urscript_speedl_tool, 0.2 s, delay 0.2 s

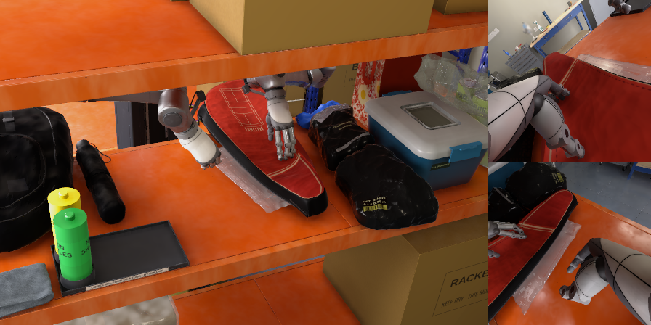R -53 945 1464, 1 71 71, 68 52 -52, 17, tips 15 27 134, 16 74 136, 7 47 80, -11 43 72. L 153 1018 1641, 2 100 -2, -33 3 94, 104, tips 9 7 133, 25 -115 134, 7 -114 135, -11 -113 132. Base. Camera 1064, 3 55 83, 100 -5 0

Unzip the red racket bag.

speedl(in_tool([0.000, 0.000, 0.000, 0.00, 0.00, 0.00]), a=5) # right
rq_move(214) # right
set_thumb([0.000, 0.000, 0.000]) # right
set_index([0.000, 0.000, 0.000]) # right
set_middle([0.000, 0.000, 0.000]) # right
set_ring([0.000, 0.000, 0.000]) # right
speedl(in_tool([0.000, 0.000, -0.010, 0.00, 0.00, 0.00]), a=5) # left
rq_move(34) # left
set_thumb([0.000, 0.000, 0.000]) # left
set_index([0.000, 0.000, 0.000]) # left
set_middle([0.000, 0.000, 0.000]) # left
set_ring([-0.003, -0.005, 0.003]) # left
set_base([0.000, 0.000, 0.00])
